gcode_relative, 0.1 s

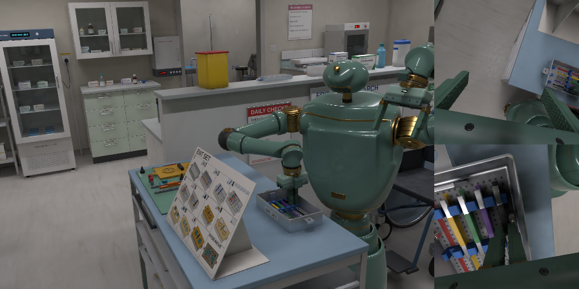R 370 -99 30, -4 2 -100, -87 49 4, 7. L 477 262 389, 41 -17 -89, -38 -93 1, 110. Base. Camera 1574 504 679, -75 -60 -29, -61 79 -5

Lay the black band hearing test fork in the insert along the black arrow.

T1 G91 G1 X0.0 Y0.0 Z0.0 A0.0 B0.0 C0.0 S7.0
